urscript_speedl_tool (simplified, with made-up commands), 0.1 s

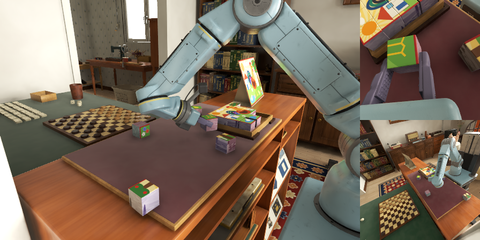R 88 246 645, 82 47 32, 37 0 -93, 39. Base. Camera 309, 0 34 94, 100 0 0

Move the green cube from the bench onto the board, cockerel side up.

speedl(in_tool([-0.031, 0.000, 0.017, 0.00, 0.00, 0.00]), a=5)
rq_move(152)
set_base([0.000, 0.000, 0.00])
